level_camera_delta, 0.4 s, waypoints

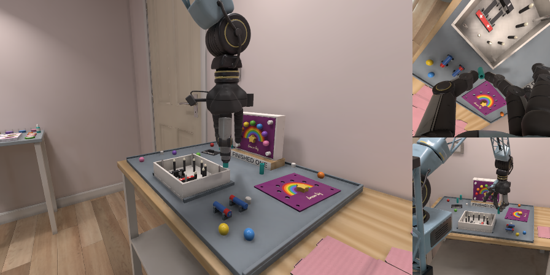R 53 150 501, 1 100 5, 16 -5 99, 11, tips 0 -18 176, 30 111 167, 0 17 178, -30 111 167. Camera 280, 0 22 98, 100 1 0

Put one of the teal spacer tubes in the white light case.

R484504543500500500489t500504499i500501500m500496498r500501500
